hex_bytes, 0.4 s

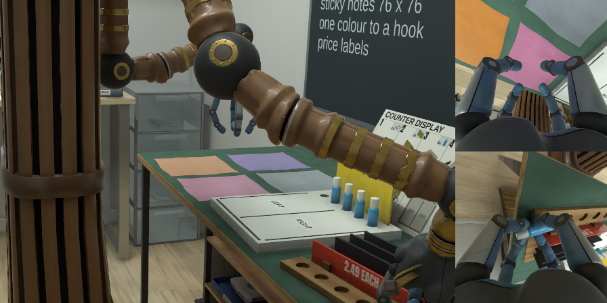R 340 514 983, -6 92 38, 16 -37 92, 26, tips 0 -19 177, 23 -2 177, -3 27 177, -23 2 177. L 40 370 1924, 0 100 0, 100 0 9, 60, tips 0 40 179, 40 0 179, 0 -40 179, -40 0 179. Base. Camera 548, 1 23 97, 100 -4 0

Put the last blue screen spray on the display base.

8038107E6800800800F0E80080080080080F80081A8007FF800800800800800800800800800B10800800800800800800800800800800800800800800800
